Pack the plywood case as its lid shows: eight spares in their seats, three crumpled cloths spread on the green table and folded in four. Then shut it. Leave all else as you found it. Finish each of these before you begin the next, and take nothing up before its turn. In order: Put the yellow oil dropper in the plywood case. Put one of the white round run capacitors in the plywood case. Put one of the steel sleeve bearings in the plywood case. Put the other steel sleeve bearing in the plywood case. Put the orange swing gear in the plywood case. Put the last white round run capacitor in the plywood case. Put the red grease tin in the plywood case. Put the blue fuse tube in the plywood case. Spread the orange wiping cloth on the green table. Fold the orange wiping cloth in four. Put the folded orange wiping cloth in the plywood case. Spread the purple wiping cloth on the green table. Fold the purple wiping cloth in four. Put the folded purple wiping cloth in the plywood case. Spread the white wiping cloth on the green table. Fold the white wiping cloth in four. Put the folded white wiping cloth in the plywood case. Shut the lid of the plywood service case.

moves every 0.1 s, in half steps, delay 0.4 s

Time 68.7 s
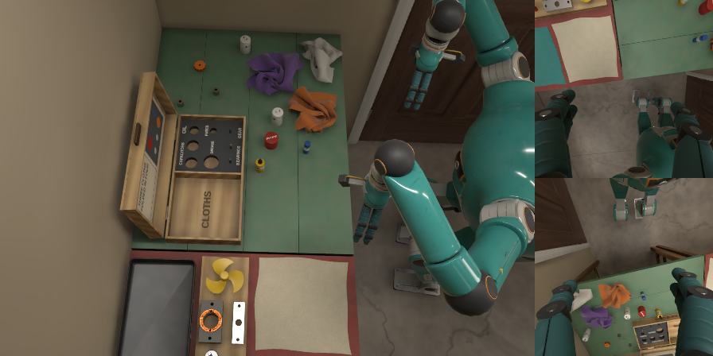C564 R609759446501600500480500402126t500425646i512574647m488574647e633724511 L567756354501600501520499598126t500575645i512426647m488426647e607732302

hold
B503499504
B511497515
B522495529
B533493543
B542492555
B548491564
B553491570
B555490574
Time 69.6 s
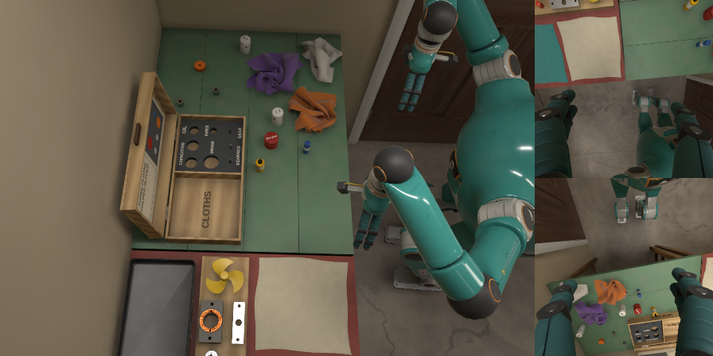C564 R598759443500600500488500401126t500425646i512574647m488574647e617724510 L564756348500600501512499599126t500575645i512426647m488426647e608732300

B556490574
B553490570
B548491564
B541493555
B532494544
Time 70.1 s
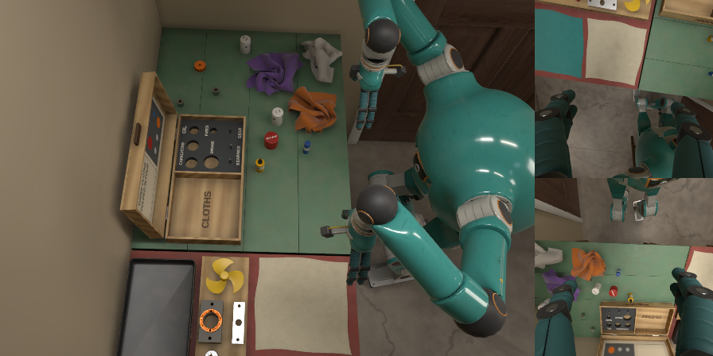C564 R564759427501600500514500401126t500425646i512574647m488574647e566724497 L555756326500600501486499599126t500575645i512426647m488426647e610732291

B522495530
B511497516
hold
hold
hold
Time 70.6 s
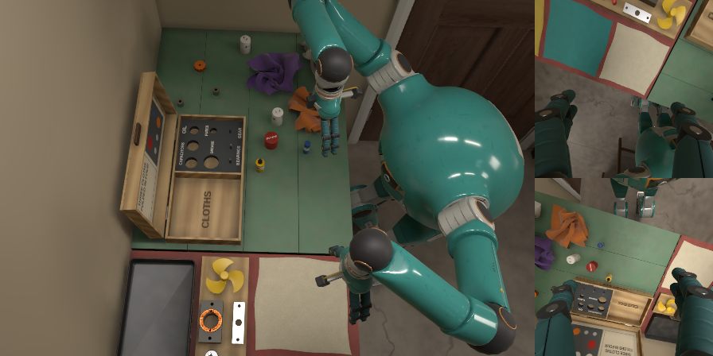C564 R542759409501600501532500405126t500425646i512574647m488574647e531724479 L552756309500600501468499595126t500575645i512426647m488426647e614732285

hold
hold
hold
hold
R489512505500504500500t500505500i500495500m500495500
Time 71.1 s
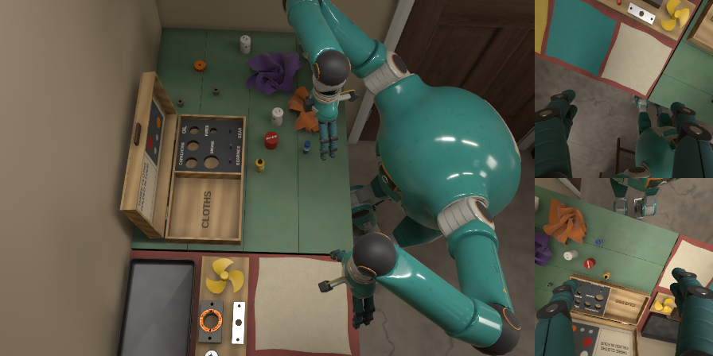C564 R542759409500600500533500405126t500425646i512574647m488574647e530724478 L553756308500600501467499595126t500575645i512426647m488426647e614732285

R479524509500506500500t500512500i500488500m500488500
R468536514500508500500
R463542518500512500500t500510499i500490499m500490499
R460546518500512500500t500507500i500489500m500489500
R460546518500512500500t500506500i500489500m500489500
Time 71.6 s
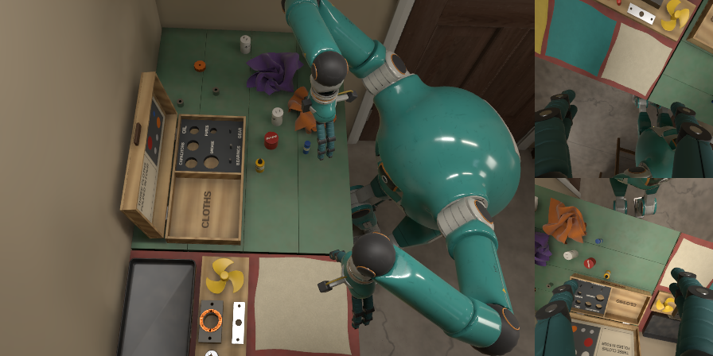C564 R540761409500600500530500405120t500431646i512568647m488568647e529726479 L553756308500600501467499595126t500575645i512426647m488426647e614732285

R460546518500512500500t500506500i500488500m500488500
R460546518499512502500t500506500i500489500m500489500e497520525
R460546518499512502500t500507500i500488500m500488500
R460546518500512500500t500508500i500489500m500489500
R461546517500512500500t500509500i500495500m500495500
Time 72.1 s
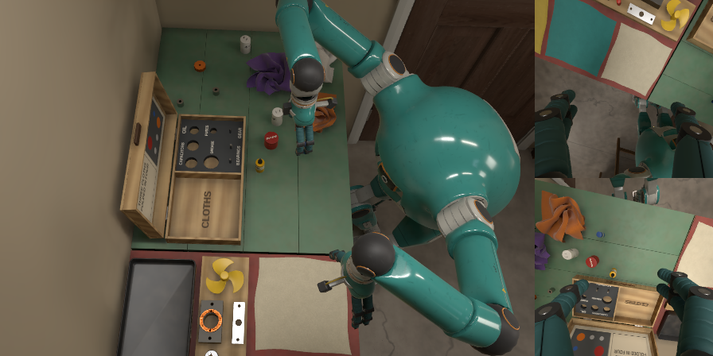C564 R530773414501600500520500402090t500443646i512551647m488551647e526733486 L553756308500600501467499595126t500575645i512426647m488426647e614732285

R464548516502512501500t500509500i500496500m500496500
R467552516502512501500t500509500
R471554514499510502500t500499500i500499500m500499500
R475556512499508502500t500507499i500491499m500491499
R479558509500506500500t500503500i500499500m500499500e498516510
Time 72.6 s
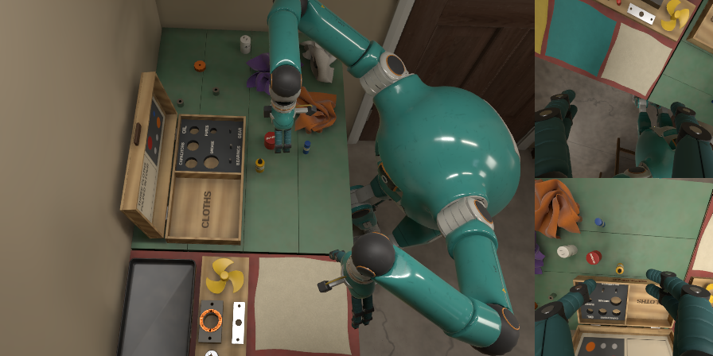C564 R519786419500600500509500400066t500455646i512538647m488538647e525739492 L553756308500600501467499595126t500575645i512426647m488426647e614732285

R481560506500506500500t500510499i500494499m500494499
R484558506500506500500t500502500i500503500m500503500
R488548506500504500500
R490534503499504502500t500498500
R494518501
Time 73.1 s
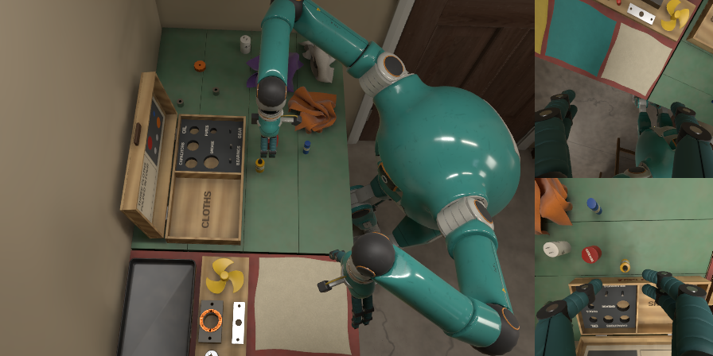C564 R513801421500600500501500400053t500463645i512533646m488533646e524745495 L553756308500600501467499595126t500575645i512426647m488426647e614732285

R499506502500500500500
hold
hold
R500510497
R498522496t500506500i500496500m500496500
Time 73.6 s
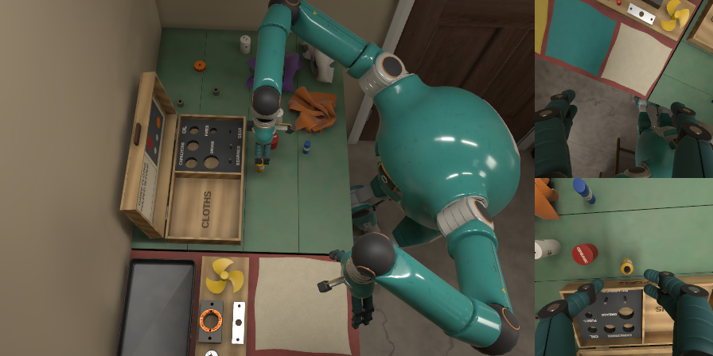C564 R511809422500600500498500400055t500463645i512536646m488536646e523749496 L553756308500600501467499595126t500575645i512426647m488426647e614732285

R498534496t500503500i500497500m500497500
R498542496t500507499i500495499m500495499
R498546496t500517496i500486498m500486498
R498546496t500502500i500499500m500499500
R498544496t500512497i500490498m500490498e495508494
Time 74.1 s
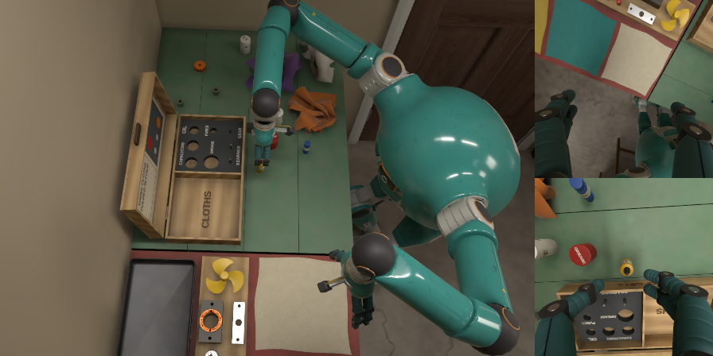C564 R510813422500600500499500400050t500466645i512534646m488534646e522750495 L553756308500600501467499595126t500575645i512426647m488426647e614732285

R498542499t500493502i500503501m500503501e495510494
R500534500
R502526501t500492502
hold
R500504500
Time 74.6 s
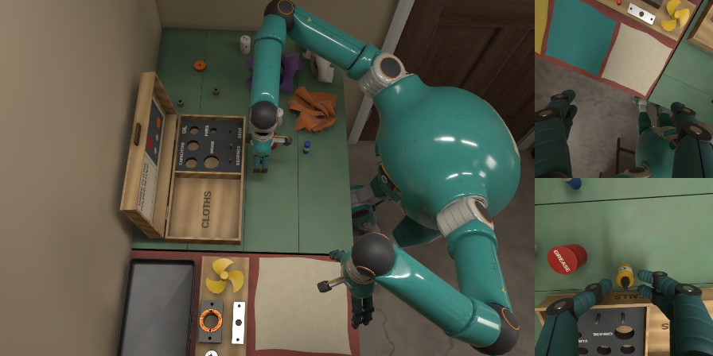C564 R510825421500600500498500400030t500478643i512524645m488524645e520754493 L553756308500600501467499595126t500575645i512426647m488426647e614732285

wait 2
Rt500504500i500496500m500496500
hold
Rt500504500i500496500m500496500
Rt500504500i500496500m500496500
Rt500504500i500496500m500496500
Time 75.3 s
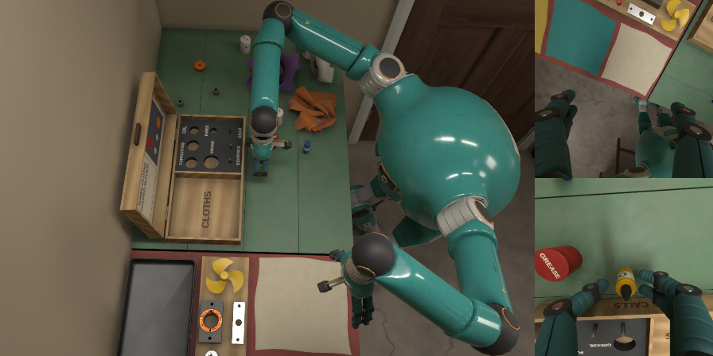C564 R510829421500600500498500400040t500471645i512528646m488528646e519756493 L553756308500600501467499595126t500575645i512426647m488426647e614732285

Rt500504500i500496500m500496500
Rt500504500i500496500m500496500
Rt500504500i500496500m500496500
Rt500504500i500496500m500496500
Rt500504500i500496500m500496500
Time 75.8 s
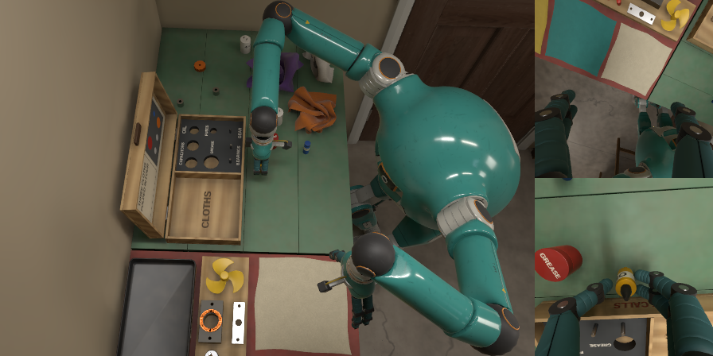C564 R510829421500600500498500400027t500477645i512522646m488522646e519756493 L553756308500600501467499595126t500575645i512426647m488426647e614732285

Rt500499500i500496500m500501500
Rt500503499i500498499m500498499
Rt500511496i500494497m500492497
Rt500515495i500491497m500489497
Ri500491497m500490497
Rm500490497
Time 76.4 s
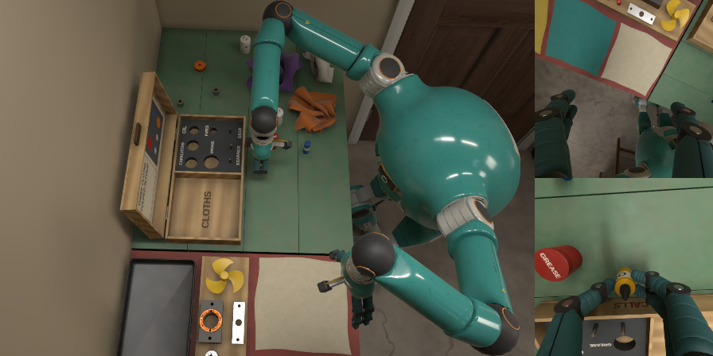C564 R510829421500600500498500400021t500480646i512517647m488519647e519756493 L553756308500600501467499595126t500575645i512426647m488426647e614732285

Ri500490497
hold
Rm500489497
R500496500
R500478500
R498458499
R497440500
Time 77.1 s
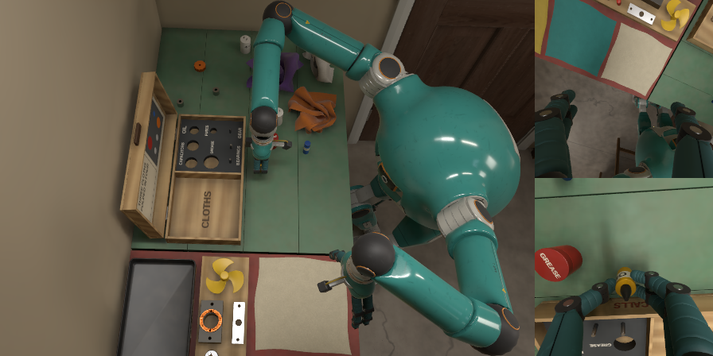C564 R510829421500600500498500400018t500482645i512517646m488518646e519756493 L553756308500600501467499595126t500575645i512426647m488426647e614732285

R492430504
R474438516
R455456529e513486516
R441478539e510496517
R433494543e507502515
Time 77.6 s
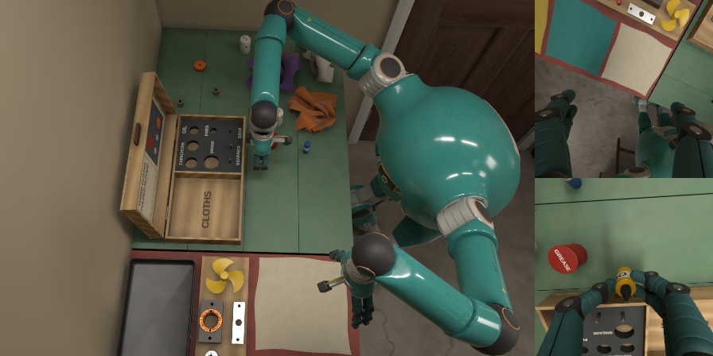C564 R509819421500600500499500400018t500482645i512516646m488518647e521752494 L553756308500600501467499595126t500575645i512426647m488426647e614732285

R430500544
R430500544502500501500
R433502543
R433500543
R431500542
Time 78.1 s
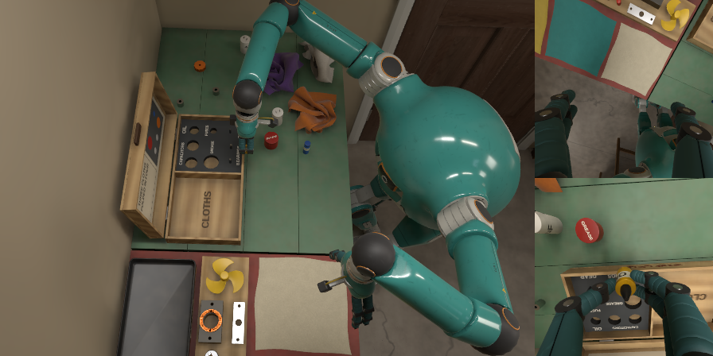C564 R495811429500600499499499400018t500482645i512516646m488518647e523751499 L553756309500600501467499595126t500575645i512426647m488426647e614732285

R431500542
R431500542
R433502543
R437512541e488506482
R443524536502500501500
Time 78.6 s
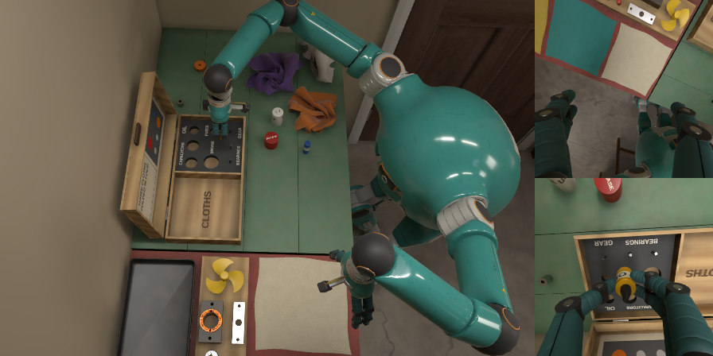C564 R477811441500600500499500400018t500482645i512516646m488518647e523754499 L553756308500600501467499595126t500575645i512426647m488426647e614732284

R461532524t500514494i500489496m500488495
R483534510t500516493i500488495m500486494
R495522504t500517493i500487495
Rm500486495
hold
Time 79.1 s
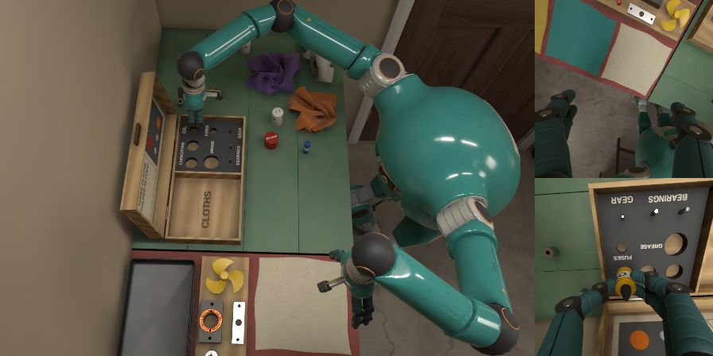C564 R460814451500600500499500400018t500482645i512516646m488518647e520757495 L553756308500600501467499595126t500575645i512426647m488426647e614733285

hold
R500502500
R500506497
R498510496
R496512495
R496510495
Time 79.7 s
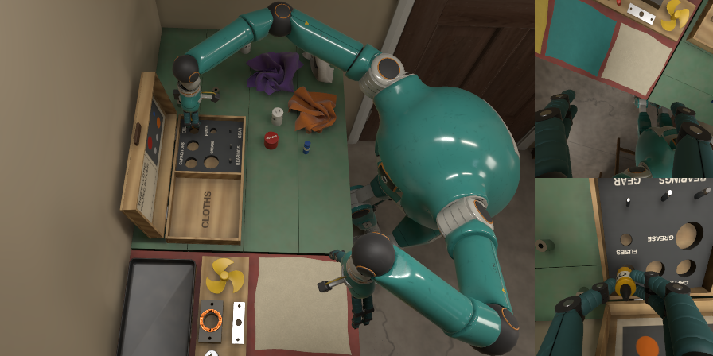C564 R459818452500600500499500400017t500482645i512516646m488517646e519758495 L553756308500600501467499595126t500575645i512426647m488426647e614733285

R498510496
R500510497
R500512500
R500512500
R500512500
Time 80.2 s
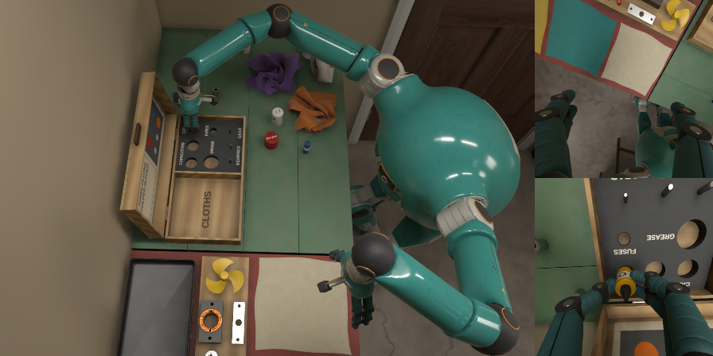C564 R458821450500600500499500400017t500482645i512516646m488517646e519759494 L553756308500600501467499595126t500575645i512426647m488426647e614733285

R500512500
R500512500
R500510500
R500510500
R500512500
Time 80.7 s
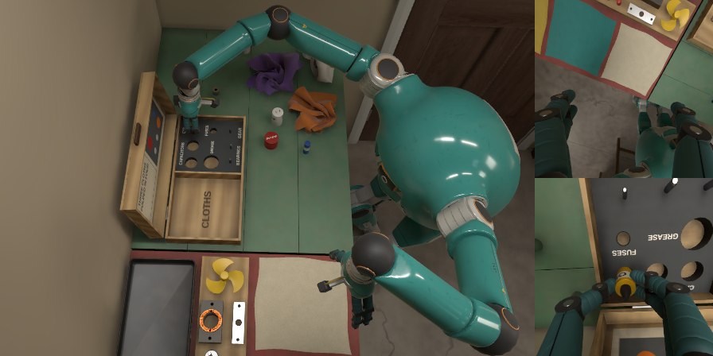C564 R458824450500600500499500400017t500482645i512516646m488517646e518761494 L553756308500600501467499595126t500575645i512426647m488426647e614733285

R500512500
R500512500
R500510500
R500500500
hold
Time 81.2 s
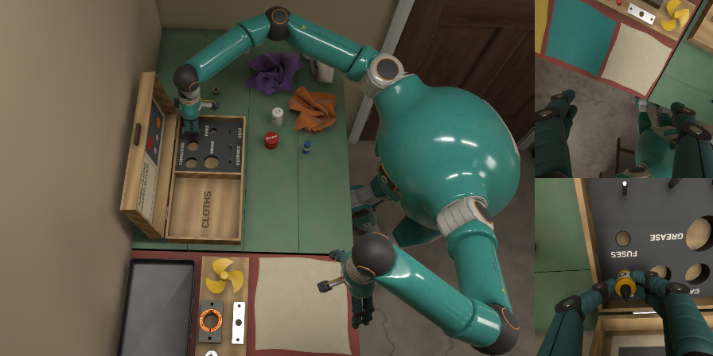C564 R458827450500600500499500400017t500482645i512516646m488517646e518762494 L553756308500600501467499595126t500575645i512426647m488426647e614733285

hold
hold
hold
hold
Rt500513495i500491497m500490497
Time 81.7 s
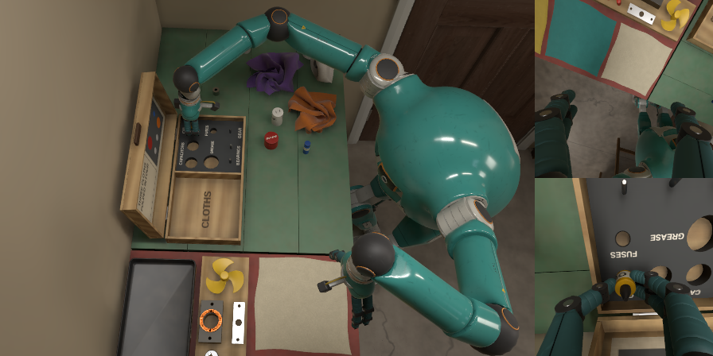C564 R458827450500600500499500400017t500482645i512516646m488517646e518762494 L553756308500600501467499595126t500575645i512426647m488426647e614733285

Rt500504499i500497499m500497499
Rt500499500i500501500m500501500
Rt500498500i500502500m500502500
Rt500497500i500503500m500503500
Rt500496500i500505500m500504500
Rt500495500i500505500m500505500
Rt500497500m500503500
hold
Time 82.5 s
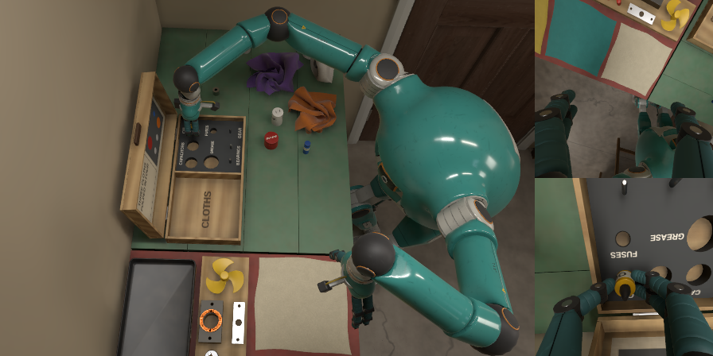C564 R458827450500600500499500400022t500480645i512518646m488520646e518762494 L553756308500600501467499595126t500575645i512426647m488426647e614733285

hold
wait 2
R500478500i500501500
R500456500
R502444501
R502450501
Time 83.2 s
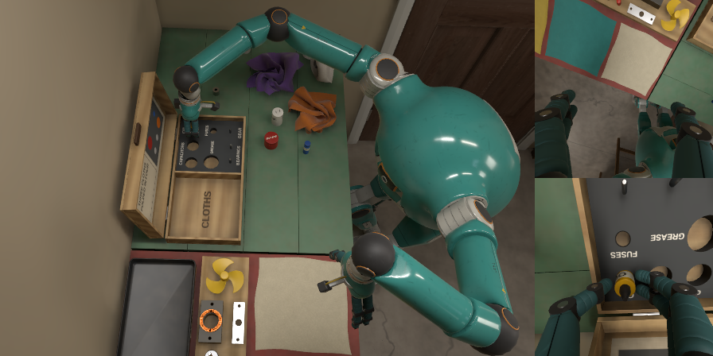C564 R458827450500600500499500400031t500475646i512523646m488524646e518762494 L553756308500600501467499595126t500575645i512426647m488426647e614733285

R500468500
hold
hold
hold
R508482499t500498500i500501500m500502500
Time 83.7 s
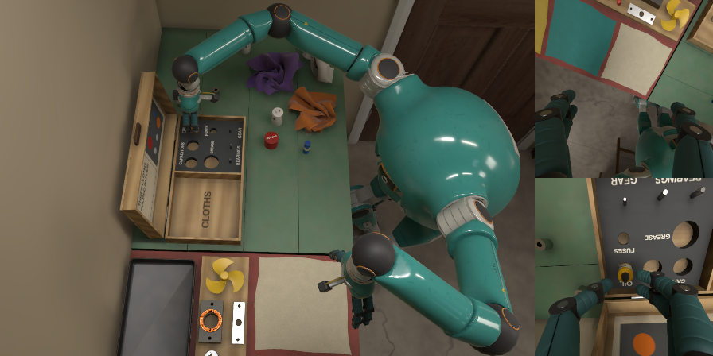C564 R458816451500600500499500400031t500475646i512524646m488524646e519759494 L553756308500600501467499595126t500575645i512426647m488426647e614733285

R520464499501502498500t500497500i500503500m500503500
R543458506498508499500t500497500
R564468510498514499500t500497500i500503500m500503500e533478550
R576482517500518500500e539480556
R581494518500520500500t500498500i500502500m500503500e540490558
R581500518498520499500t500498500m500502500e543494557
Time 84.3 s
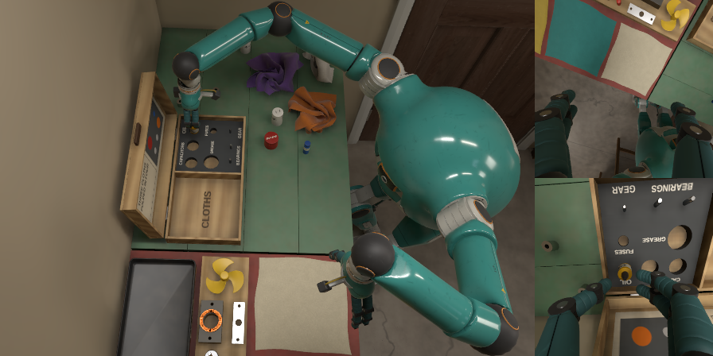C564 R461811450500600500498500400035t500473646i512526646m488526646e521756497 L553756308500600501467499595126t500575645i512426647m488426647e614733285

R579500519500520497500t500498500i500502500m500502500
R581498520501522498500t500498500
R582498519501522498500t500498500i500503500m500502500
R582500519498520499500
R581500518498520499500t500498500i500503500m500503500
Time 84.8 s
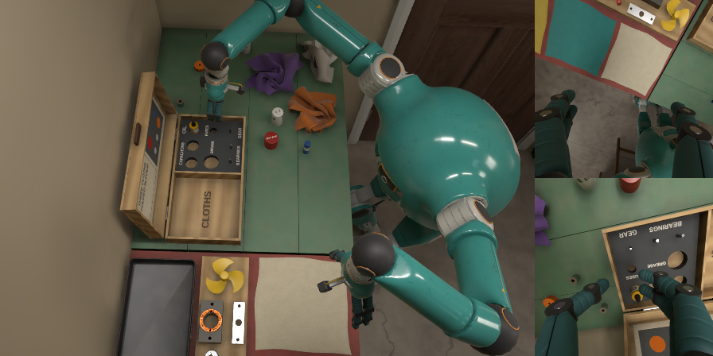C564 R482808455500600500481499402041t500470646i512528646m488529647e532753512 L553756308500600501467499595126t500575645i512426647m488426647e614733285

R579500519500522497500t500498500m500502500
R579502519500522497500t500498500m500502500
R578514518500518500500
R573524515500514500500
R555530512500510497500
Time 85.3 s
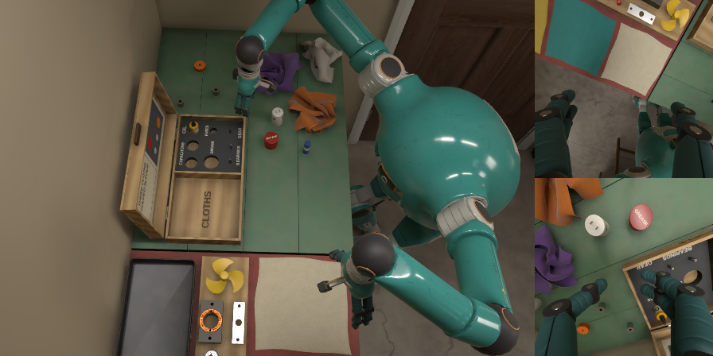C564 R504808460500600500462500408047t500468646i512532646m488532647e545754524 L553756309500600501467499595126t500575645i512426647m488426647e614733285

R536528508500506497500
R518518503
hold
R500500500
hold
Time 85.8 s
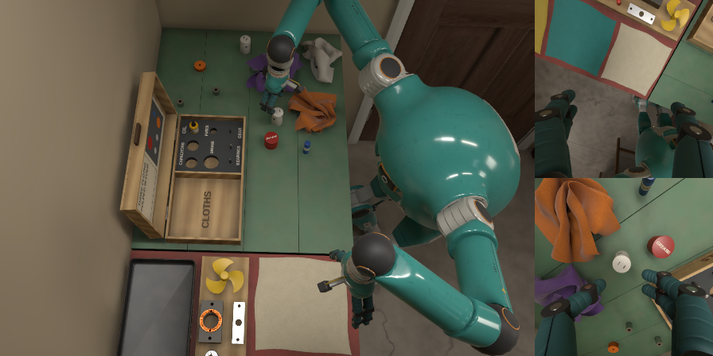C564 R522813464500600500449500414049t500466646i512532646m488533647e555755532 L553756308500600501467499595126t500575645i512426647m488426647e614733285

R500500500t500501500m500499500
R500508497i500499500
R500520497i500500501m500499500
R499530494t500505499i500496500m500496500
R499536494499500502500t500501500i500498500m500498500
R501538496t500506499i500495499m500496499
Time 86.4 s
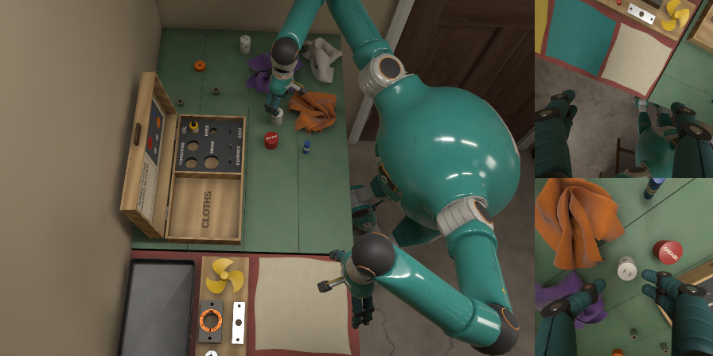C564 R524814465501600500449500414049t500467646i512532646m488533647e555755532 L553756308500600501467499595126t500575645i512426647m488426647e614733285

R501536498t500499500i500501500m500501500
R500530500i500501500m500501500
R500522500
R500510500
hold
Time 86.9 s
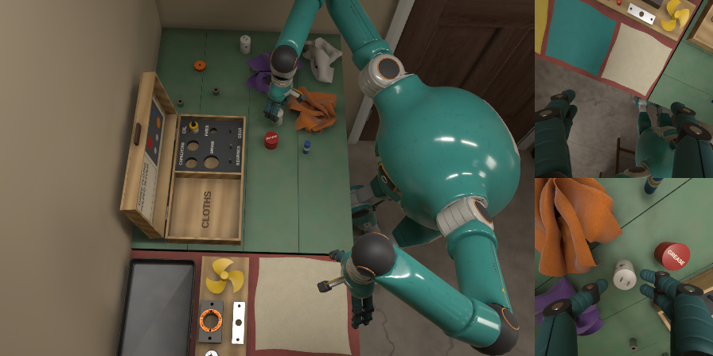C564 R523823463500600500449500414041t500471645i512529646m488529646e554756531 L553756308500600501467499595126t500575645i512426647m488426647e614733285

hold
R500500500t500504500i500495500m500495500
hold
Rt500504500
Rt500504500i500496500m500496500
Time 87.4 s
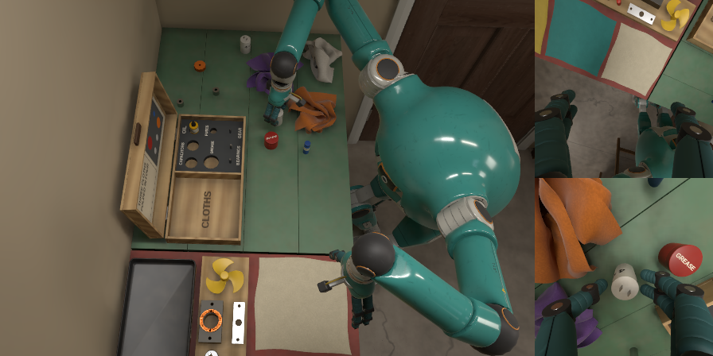C564 R523827463500600499449500414044t500469645i512530646m488530646e553756531 L553756308500600501467499595126t500575645i512426647m488426647e614733285

Rt500504500i500496500m500496500
Rt500504500i500496500m500496500
Rt500504500i500496500m500496500
Rt500499500i500496500m500501500
Rt500503499i500498499m500498499
Rt500510497i500493498m500492498
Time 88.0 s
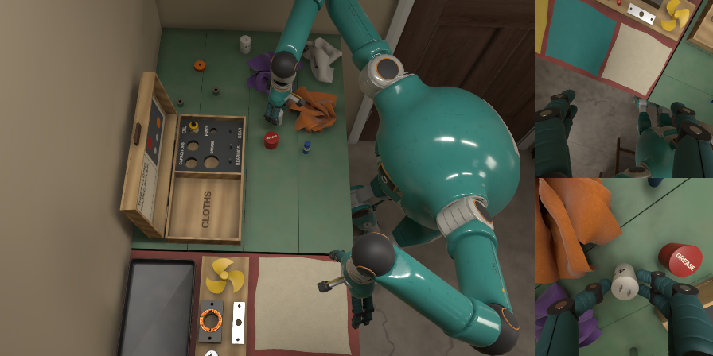C564 R523827463500600499449500414031t500475645i512523646m488524646e553756531 L553756308500600501467499595126t500575645i512426647m488426647e614733285

Rt500518494i500489496m500487496
Rt500513495i500491497m500490497
Rt500513496i500490497m500490497
Rm500489497
Rt500513496i500489497
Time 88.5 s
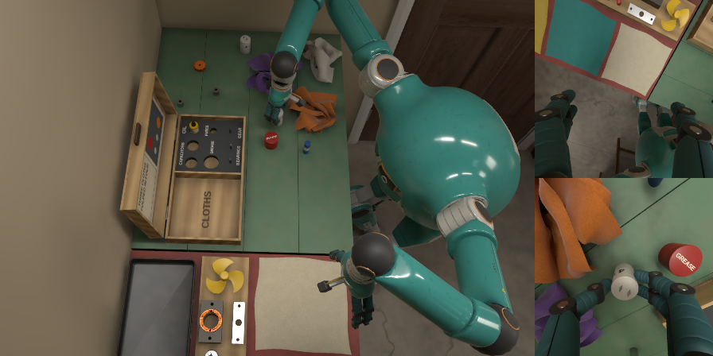C564 R523827463500600499449500414027t500478645i512521646m488522646e553756531 L553756308500600501467499595126t500575645i512426647m488426647e614733285

hold
Rt500514495m500488497
R500490500t500515495i500489497
R500472500i500488496
R498450499m500487496
R500434497t500516494
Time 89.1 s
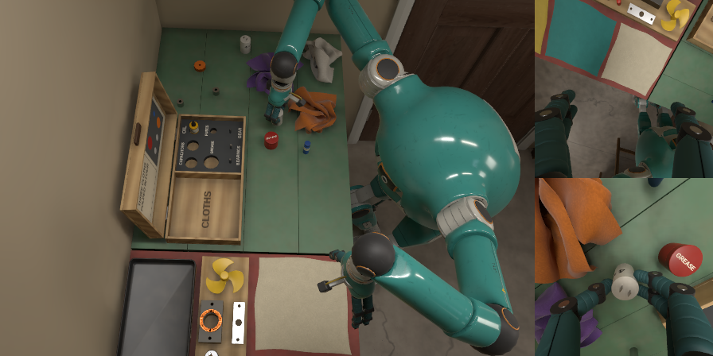C564 R523827463500600499449500414027t500478645i512521646m488522646e553756531 L553756308500600501467499595126t500575645i512426647m488426647e614733285

R487432491i500487496
R469442481t500517493m500486495
R451462473t500518493i500486495m500485495
R438482466e447488460
R436496462
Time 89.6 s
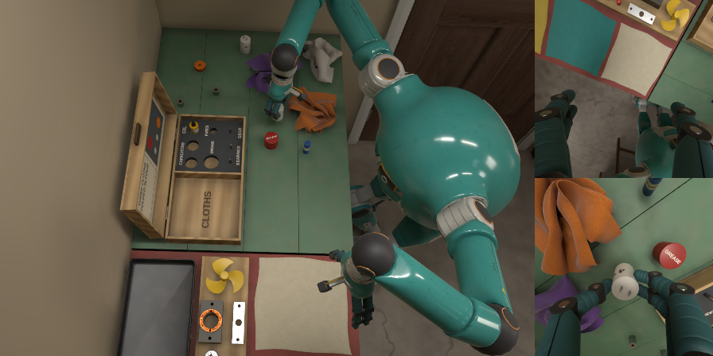C564 R523815463500600499449499414026t500478645i512521646m488522646e554755531 L553756308500600501467499595126t500575645i512426647m488426647e614733285

R434496461
R433500463
R433498463
R432498464
R433498467
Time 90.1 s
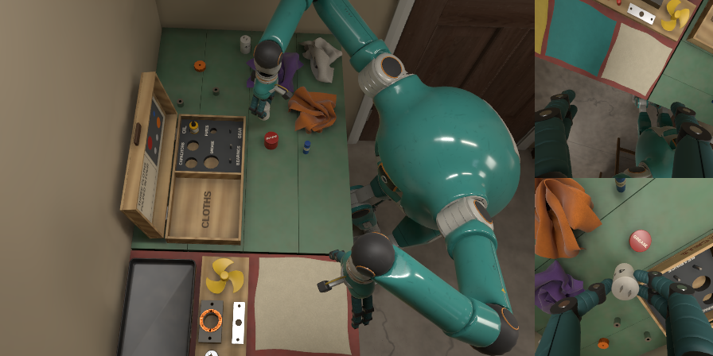C564 R509808455501600500449500414026t500478645i512521646m488522646e540753520 L553756308500600501467499595126t500575645i512426647m488426647e614733285

R430500470
R428502477e466498451
R426502480502500501500e469498451
R426500480e470502449
R428502481e469506447
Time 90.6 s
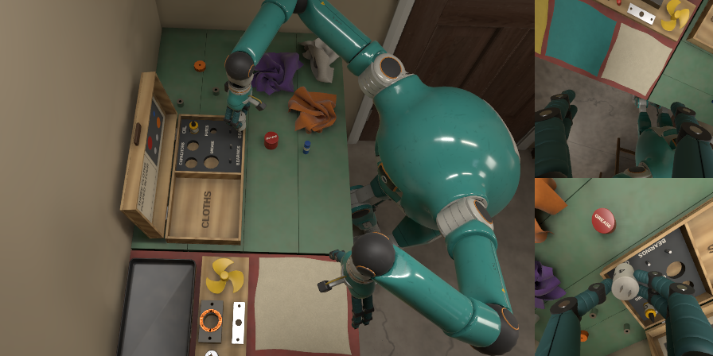C564 R491808445501600500449500414026t500478645i512521646m488522646e528753507 L553756308500600501467499595126t500575645i512426647m488426647e614733285

R427504483e472508446
R430510485e473510444
R435522484
R449530489
R472534495
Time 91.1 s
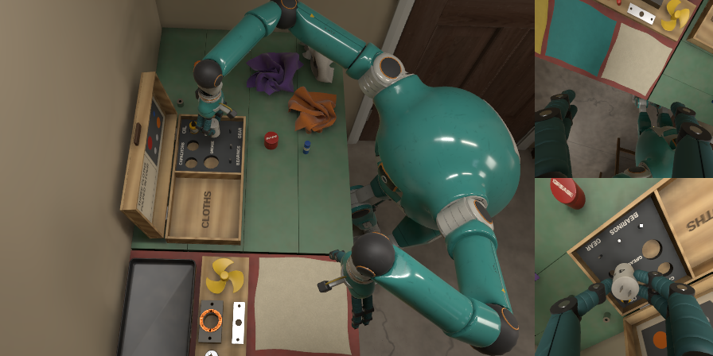C564 R471808439501600500449500414026t500478645i512521646m488522646e520754493 L553756308500600501467499595126t500575645i512426647m488426647e614732285

R490528500
R497514500
hold
hold
hold
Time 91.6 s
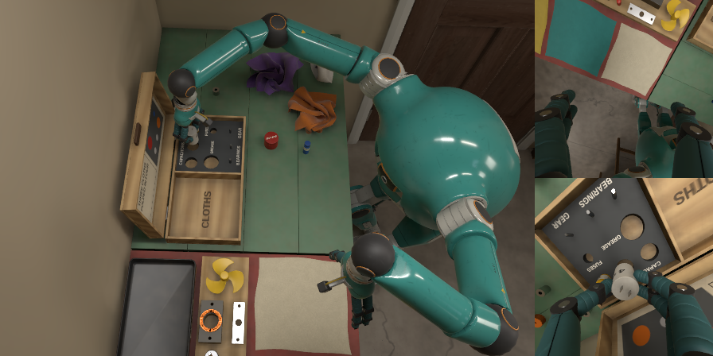C564 R458815436501600500449500414026t500478645i512521646m488522646e515758484 L553756308500600501467499595126t500575645i512426647m488426647e614733285

R500502500
R501506498
R501510498
R501510498
R501512498
R500512500
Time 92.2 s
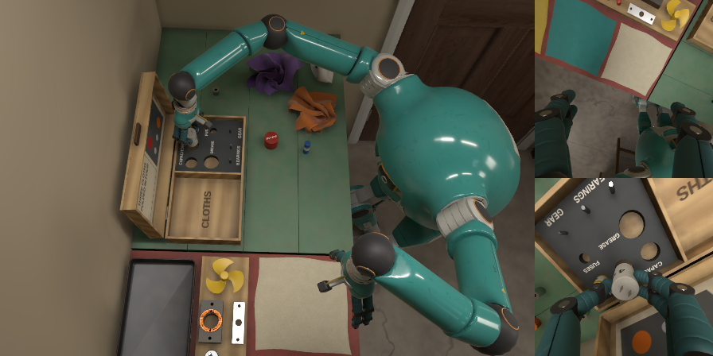C564 R458817436500600500449500414026t500478645i512521646m488522646e515759484 L553756308500600501467499595126t500575645i512426647m488426647e614733285

R500512500
R500510500
R500510500
R500512500
R500512500
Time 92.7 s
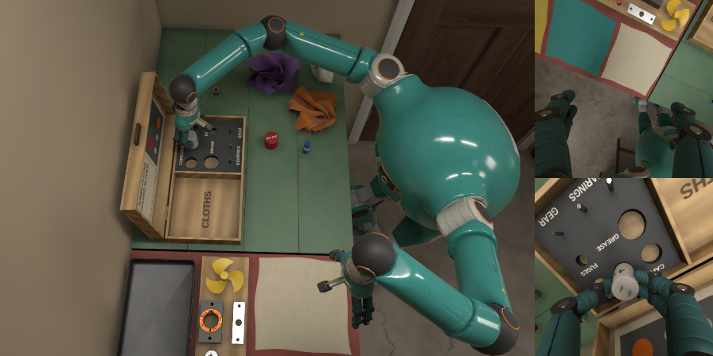C564 R458820436500600500449500414026t500478645i512521646m488522646e515760484 L553756308500600501467499595126t500575645i512426647m488426647e614733285

R500510500
R500510500
R502512501
R502512501
R499512502
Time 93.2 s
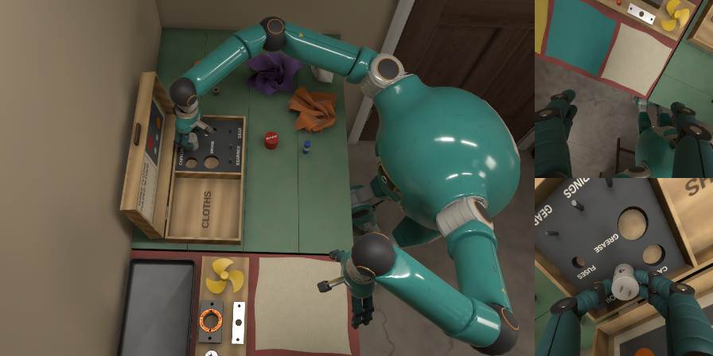C564 R458823436500600500449500414026t500478645i512521646m488522646e515761484 L553756308500600501467499595126t500575645i512426647m488426647e614733285

R500510500
R500500500
hold
hold
hold
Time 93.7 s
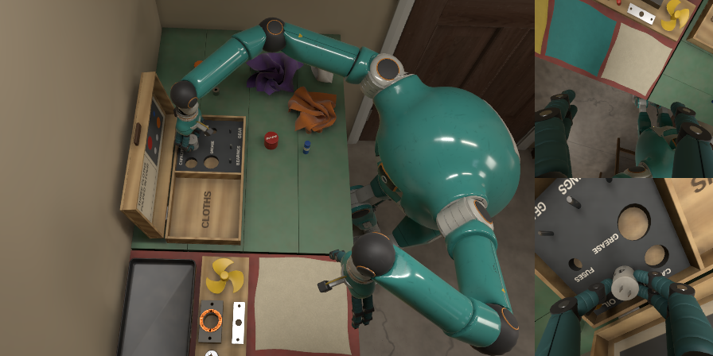C564 R458825436500600500449500414026t500478645i512521646m488521646e515763484 L553756308500600501467499595126t500575645i512426647m488426647e614733285

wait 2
Rt500514495i500489497m500488496
Rt500505499i500496499m500495499
Rt500499500i500501500m500501500
Rt500498500i500502500m500502500
Rt500498500i500503500m500503500
Rt500497500i500504500m500504500
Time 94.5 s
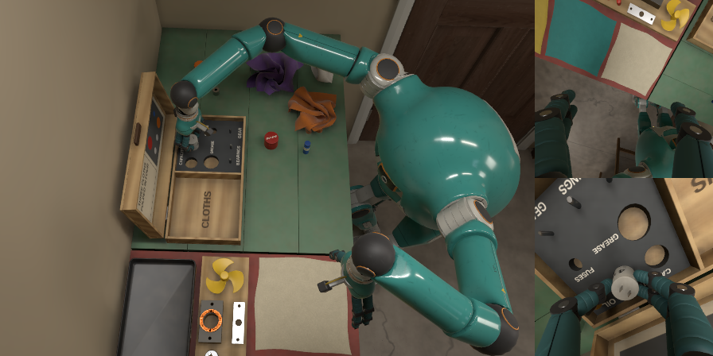C564 R458825436500600500449500414027t500477645i512521646m488521646e515762484 L553756308500600501467499595126t500575645i512426647m488426647e614733285

Rt500495500i500505500m500505500
Rt500496500
Ri500503500
hold
hold
hold
